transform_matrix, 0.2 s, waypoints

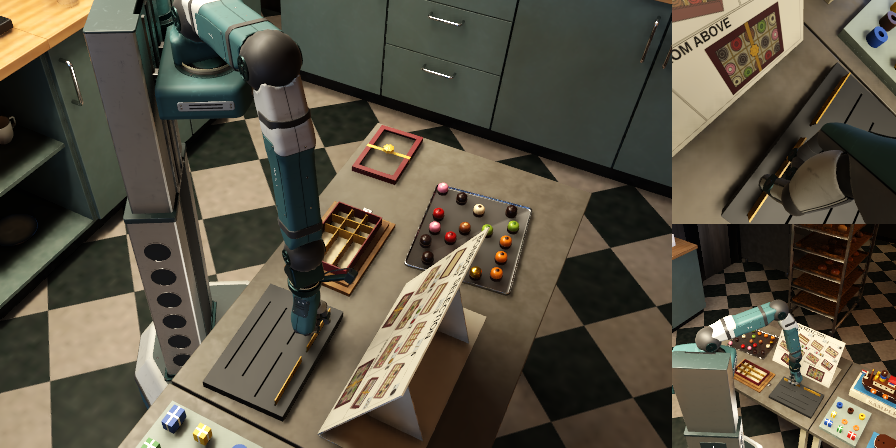R 272 -382 48, 32 51 -80, -42 -68 -60, 0, tips 31 47 121, 20 38 69, 4 48 120. Base. Camera 228 -1265 1231, 6 70 -71, 100 -6 2
matrix: 0.849 -0.422 0.318 0.272 -0.529 -0.677 0.511 -0.382 -0.001 -0.602 -0.798 0.048; gripper: 0.000; thumb: 0.031 0.047 0.121; index: 0.020 0.038 0.069; middle: 0.004 0.048 0.120
base: 0.000 0.000 0.000

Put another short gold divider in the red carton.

matrix: 0.849 -0.422 0.319 0.277 -0.529 -0.679 0.510 -0.384 0.001 -0.601 -0.799 0.036; index: 0.020 0.037 0.069
